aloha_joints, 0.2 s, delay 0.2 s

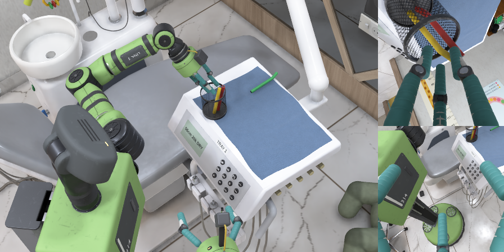R joints 77 35 -28 104 -42 89 -43, 330 -54 1421, -39 84 -37, 82 50 28, 102. L joints 109 134 -89 113 -76 79 120, 255 546 1144, 57 -14 -81, 55 80 25, 26. Torso joints 849. Camera 478 -560 2446, -17 58 -80, 98 14 -10
[1.905, 2.345, -1.561, 1.968, -1.328, 1.373, 2.088, 0.26, 1.350, 0.604, -0.481, 1.812, -0.736, 1.550, -0.754, 1.00, 0.849]

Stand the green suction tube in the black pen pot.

[1.879, 2.258, -1.370, 2.016, -1.452, 1.406, 1.899, 0.40, 1.350, 0.603, -0.482, 1.810, -0.737, 1.550, -0.755, 1.00, 0.849]
